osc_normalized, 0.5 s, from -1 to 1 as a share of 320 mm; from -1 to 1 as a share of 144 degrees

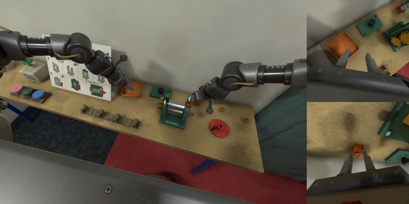R 605 -132 899, 38 17 -91, -41 91 0, 32. L 555 237 981, 32 -38 -87, -76 -65 0, 48. Base. Head 12 54. Camera 122 15 1483, 57 12 -81, 21 -98 0

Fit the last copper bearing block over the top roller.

[0.001, 0.000, 0.001, 0.000, 0.000, 0.000, 1.00, 0.000, 0.000, 0.000, 0.000, 0.000, 0.000, 0.13, 0.000, 0.000, 0.000, 0.000, 0.000]
